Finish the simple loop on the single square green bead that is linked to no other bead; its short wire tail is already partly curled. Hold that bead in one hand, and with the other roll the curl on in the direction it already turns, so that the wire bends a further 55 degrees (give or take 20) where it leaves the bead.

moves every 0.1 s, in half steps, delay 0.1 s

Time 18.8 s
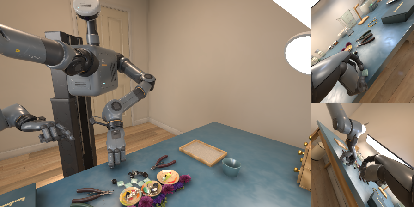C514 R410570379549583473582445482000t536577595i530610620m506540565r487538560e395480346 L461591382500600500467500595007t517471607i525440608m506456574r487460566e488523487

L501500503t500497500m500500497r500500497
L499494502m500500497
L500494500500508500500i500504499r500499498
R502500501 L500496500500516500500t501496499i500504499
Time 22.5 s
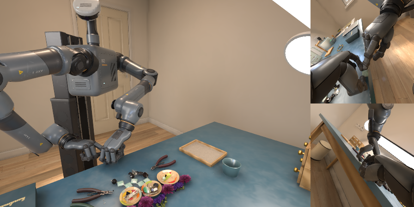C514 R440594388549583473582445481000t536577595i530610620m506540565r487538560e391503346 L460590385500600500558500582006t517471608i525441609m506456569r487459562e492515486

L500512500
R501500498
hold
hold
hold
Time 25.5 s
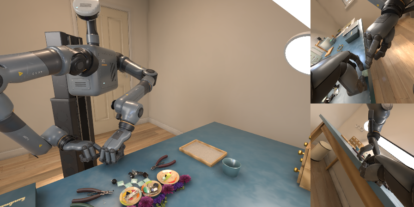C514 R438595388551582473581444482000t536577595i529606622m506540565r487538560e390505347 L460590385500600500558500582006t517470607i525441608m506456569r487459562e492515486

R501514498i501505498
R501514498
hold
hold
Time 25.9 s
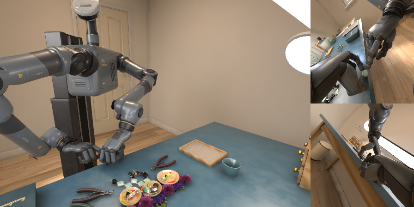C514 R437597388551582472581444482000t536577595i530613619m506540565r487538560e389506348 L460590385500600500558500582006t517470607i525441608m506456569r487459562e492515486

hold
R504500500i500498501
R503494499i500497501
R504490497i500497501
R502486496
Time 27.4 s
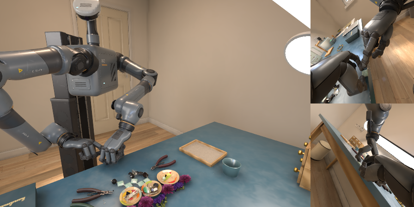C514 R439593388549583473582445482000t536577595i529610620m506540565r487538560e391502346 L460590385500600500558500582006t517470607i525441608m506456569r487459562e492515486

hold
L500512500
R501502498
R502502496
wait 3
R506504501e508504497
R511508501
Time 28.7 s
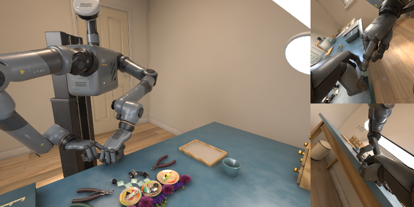C514 R441595387549583472582445482000t536577595i529610620m506540565r487538560e392504346 L460590385500600500558500582006t517470607i525441608m506456569r487459562e492515486

R498510499
R496514500
R496514500
R496514500i500497502
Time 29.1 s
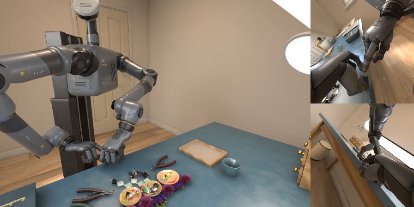C514 R440596387550582472581444481000t536577595i530614618m506540565r487538560e391506347 L460590385500600500558500582006t517470607i525441608m506456569r487459562e492515486

R495514502
R495512502 Lt502495499i500503500m500500501
hold
R498506499i499491504
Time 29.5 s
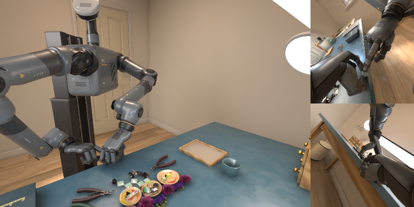C514 R439598388551582472580444481000t536577595i531619617m506540565r487538560e391507347 L460590385500600500558500582006t517470607i525441608m506456570r487459562e492515486

Ri499490505
Ri499489505
Ri499487505
Ri498485506
hold
R497510501i498485506
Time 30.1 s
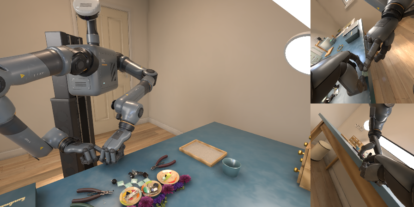C514 R439597388551582472580444481000t536577595i530617618m506540565r487538560e391507347 L460590385500600500558500582006t517470607i525441608m506456570r487459562e492515486

R496512500i498484506
R494514499i498483506
R493514501i498482506
Ri498481507
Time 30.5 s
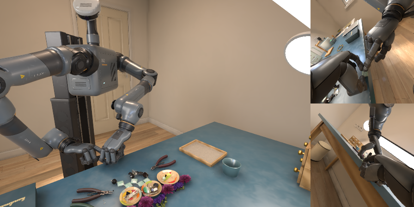C514 R439598388551581472580443481000t536577595i530618617m506540565r487538560e391507347 L460590385500600500558500582006t517470607i525441608m506456570r487459562e492515486

Ri498476508
R494512499i497475508 L502512501
Ri497472508
hold
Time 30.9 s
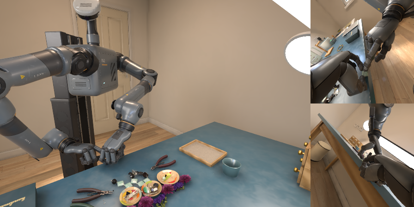C514 R439598388552581472580443481000t536577595i530618617m506540565r487538560e390508348 L460590385500600500558500582006t517470607i525441608m506456570r487459562e492515486

Ri497471508
Ri497471507
Ri497470507
Ri497470507
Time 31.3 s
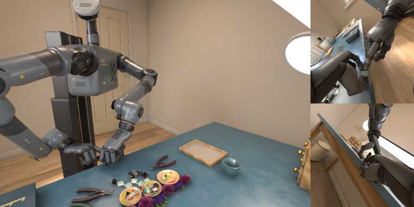C514 R439598387552581472579442480000t536577595i530614618m506540565r487538560e390508348 L460590385500600500558500582006t517470607i525441608m506456570r487459562e492515486

Ri497470507
R494512504
Ri497471507
R492512503
Ri497470507
Ri497469506
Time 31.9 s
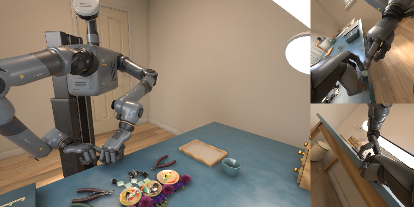C514 R439597387552581472579442480000t536577595i530612620m506540565r487538560e390507348 L460590385500600500558500582006t517470607i525441608m506456570r487459562e492515486

Ri497470506
L500512500
hold
hold
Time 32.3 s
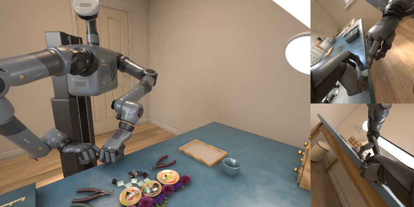C514 R438597388552580472579442480000t536577595i529605623m506540565r487538560e390508348 L460590385500600500558500582006t516470607i525441608m506456570r487459562e492515486

R497514496
R494512495i498478503
R493510492
R491510491i498479503
R492508489i498480503 L502512501
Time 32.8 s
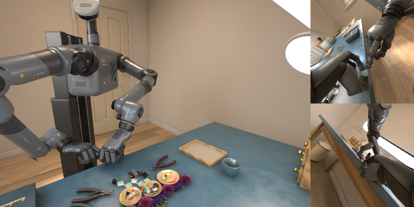C514 R438597387552581473580443482000t536577595i529603623m506540565r487538560e390507347 L460590385500600499558501582006t517470607i525441608m506456570r487459562e492515486

R497498492i500503499
R499490497i502520496
R500486500i502521496
R504486502
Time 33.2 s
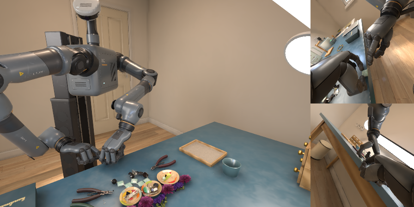C514 R436596386549583473582445482000t536577595i529600623m506540565r487538560e391505347 L460590385500600500558501582006t517470607i525441608m506456570r487459562e492515486

R507484503i500505499
R512486503i500503499
R514490502
hold
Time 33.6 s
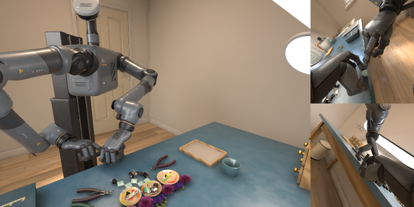C514 R438593387549583473582445482000t536577595i529609621m506540565r487538560e391502346 L460590385500600500558500582006t517470607i525441608m506456570r487459562e492515486

L500512500
hold
hold
R506506501
R512512503
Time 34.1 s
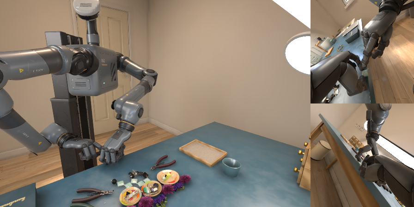C514 R439593387549583473582445482000t536577595i530610621m506540565r487538560e392502346 L460590385500600500558500582006t517470607i525441608m506456570r487459562e492515486

R508514502
R503512499
R498512499
R496514500
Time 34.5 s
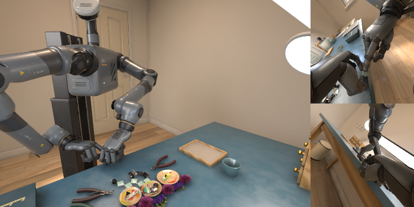C514 R440595388549583472582445482000t536577595i530611620m506540565r487538560e391504347 L460590385500600500558500582006t517470607i525441608m506456570r487459562e492515486

R496516500
R496516500
hold
hold
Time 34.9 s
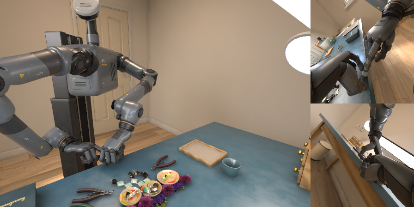C514 R439597388551582472581444481000t536577595i530617618m506540565r487538560e390507347 L460590385500600500558500582006t517470607i525441608m506456570r487459562e492515486

hold
R498510499i499492503
R496512498i499491504
R496514498i499490504
R494514499i498485506
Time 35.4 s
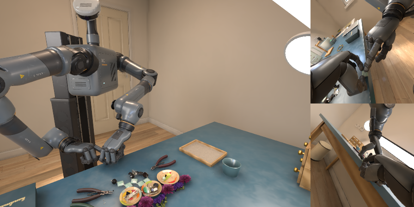C514 R439598388551582472581444482000t536577595i530618617m506540565r487538560e390507347 L460590385500600500558500582006t517470607i525441608m506456570r487459562e492515486

hold
R497510496i498482507
Ri498481507 L502512501
Ri498481506
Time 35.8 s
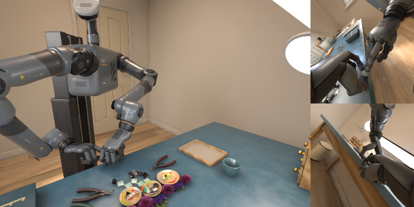C514 R439598389551582473581444482000t536577595i530616618m506540565r487538560e390508348 L460590385500600499558501582006t517470607i525441608m506456570r487459562e492515486

Ri498482505
Ri498482505
R499510493
R501506494i498483505
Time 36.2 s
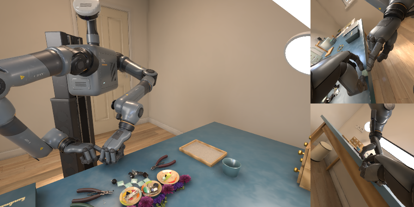C514 R439598389552581473580443483000t536577595i530614618m506540565r487538560e390508348 L460590385500600499558501582006t517470607i525441608m506456570r487459562e492515486

R504500497i498482505
R505496498i498482505
R503494499i498482505
R502492496i498483504
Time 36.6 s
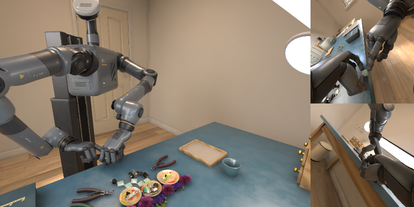C514 R439597389551581473580443482000t536577595i529608621m506540565r487538560e390507347 L460590385500600499558501582006t517470607i525441608m506456570r487459562e492515486

R501488494
R500484491i501507499
R498486490i501514497
R499492493i501514497
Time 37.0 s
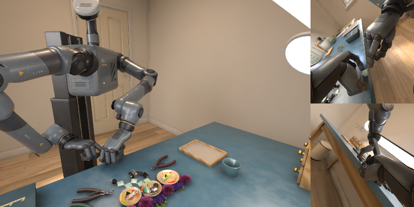C514 R439594389549583473582445482000t536577595i528593624m506540565r487538560e391504347 L460590385500600500558501582006t517470607i525441608m506456570r487459562e492515486

Ri501511497
R501500498i501506498
hold
hold
